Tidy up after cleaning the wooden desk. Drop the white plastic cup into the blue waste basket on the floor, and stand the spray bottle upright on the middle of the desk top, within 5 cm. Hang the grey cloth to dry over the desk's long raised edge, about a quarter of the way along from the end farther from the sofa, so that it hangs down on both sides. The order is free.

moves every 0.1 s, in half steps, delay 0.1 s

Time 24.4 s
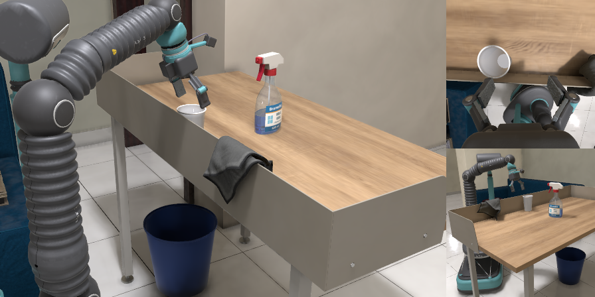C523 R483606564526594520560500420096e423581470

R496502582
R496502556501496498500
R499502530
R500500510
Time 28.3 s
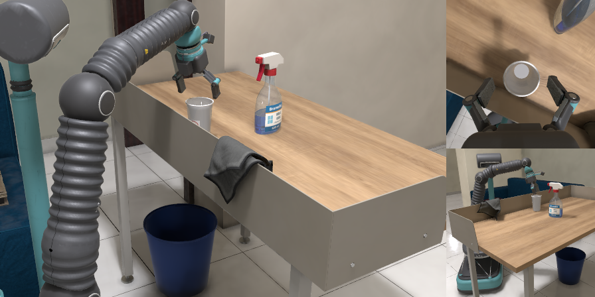C523 R486613596516594530589500454096e436584496

R500542500
R500534497
R500520497
hold
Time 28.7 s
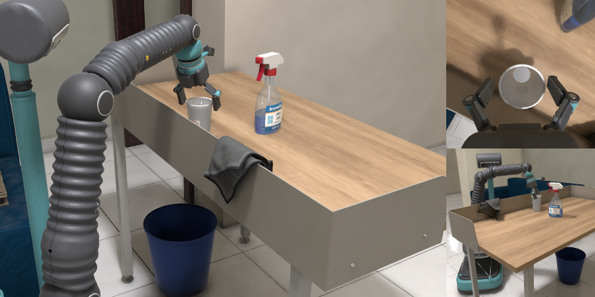C523 R486622597515594530589500455096e435584494

R500500500
R500498500500500500473
hold
hold
R500500500
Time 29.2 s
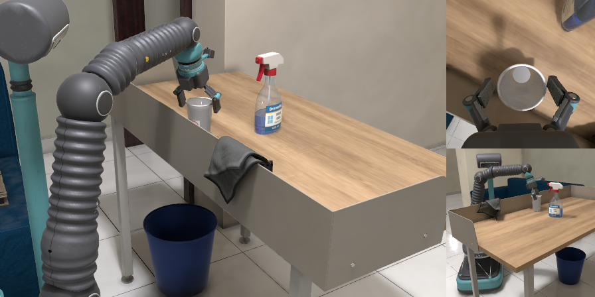C523 R486623597515594530589500455095e435584494

hold
hold
hold
hold
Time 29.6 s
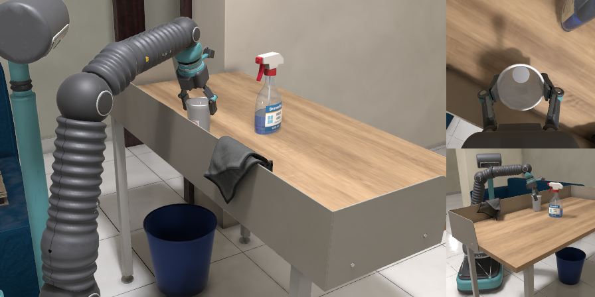C523 R486622597516594530589500455070e435584494

R499482494502498501500
R498460490
R494432482503500503500
R493416477503500503500
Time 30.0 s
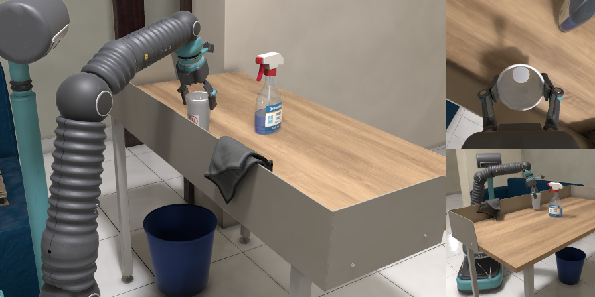C523 R486618596515594531590501456070e435584493

R488404470505498504500
R482404468503496505500
R476412463502498507500
R472424462502498507500
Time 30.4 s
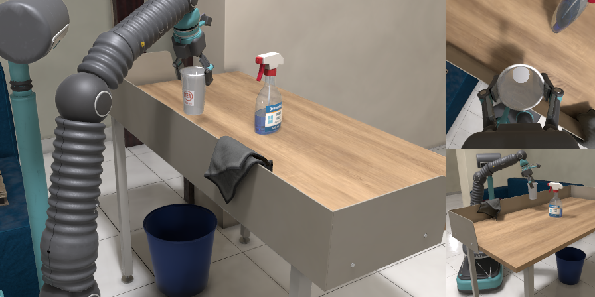C523 R483597589511593534590505457070e435584492

R472442468501498506500
R479462475501498506500
R489482488
hold
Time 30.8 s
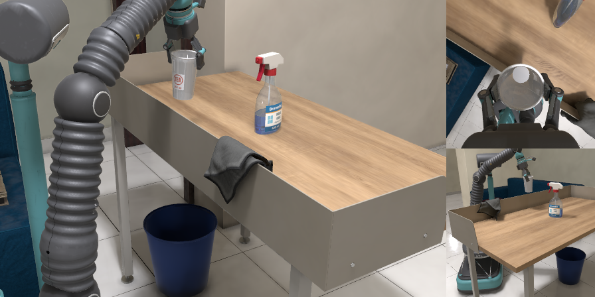C523 R478586583507593535590509458070e434583491

hold
hold
R483496486499500502500
R464496471498498506500
